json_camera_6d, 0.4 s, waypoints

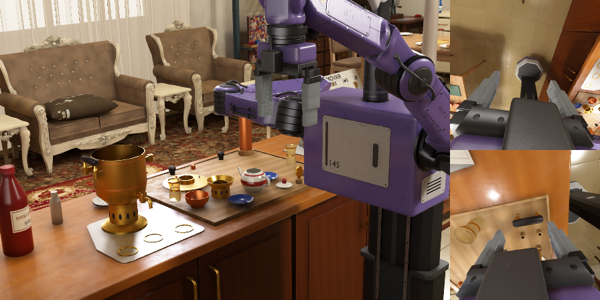R 315 -8 2216, 4 96 29, 67 19 -72, 84. L 107 -63 1125, 3 96 29, -68 -19 71, 94. Base. Camera 1684, -3 -96 -29
{"right": {"position": [0.315, -0.008, 2.216], "rotation": [0.743, -0.221, 0.632, 0.669, 0.195, -0.718], "gripper": 0.084}, "left": {"position": [0.107, -0.063, 1.125], "rotation": [-0.735, 0.223, -0.640, -0.677, -0.193, 0.710], "gripper": 0.094}, "base": [0.000, 0.000, 0.000]}

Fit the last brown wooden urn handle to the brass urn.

{"right": {"position": [0.324, 0.044, 2.232], "rotation": [0.749, -0.220, 0.625, 0.662, 0.197, -0.724], "gripper": 0.084}, "left": {"position": [0.107, -0.063, 1.125], "rotation": [-0.735, 0.222, -0.641, -0.677, -0.194, 0.710], "gripper": 0.094}, "base": [0.000, 0.000, 0.000]}
